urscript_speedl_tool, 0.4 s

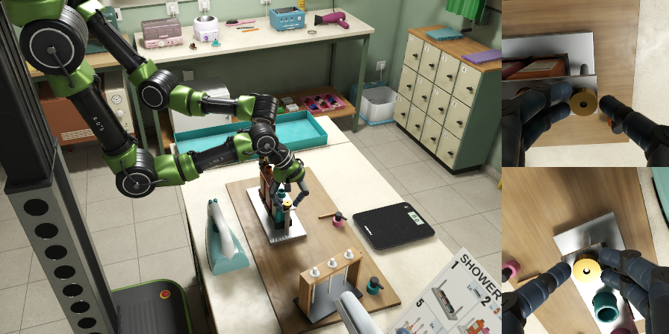R 84 838 957, 0 100 0, -100 0 2, 27, tips 0 -22 145, 12 21 147, -12 22 147. L 14 838 1189, 0 100 0, -12 0 99, 26, tips 0 22 145, 12 -21 146, -12 -21 146. Base. Camera 1006, -2 59 81, 100 3 0

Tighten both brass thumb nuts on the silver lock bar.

speedl(in_tool([0.000, 0.001, 0.000, 0.00, 0.00, 0.14]), a=5) # right
rq_move(248) # right
set_thumb([0.000, 0.013, 0.000]) # right
set_index([0.000, -0.011, 0.000]) # right
set_middle([0.000, -0.013, 0.000]) # right
speedl(in_tool([0.000, 0.000, 0.000, 0.00, 0.02, 0.10]), a=5) # left
rq_move(219) # left
set_thumb([0.000, -0.003, 0.000]) # left
set_index([0.000, 0.012, 0.000]) # left
set_middle([0.000, 0.003, 0.000]) # left
set_base([0.000, 0.000, 0.000])
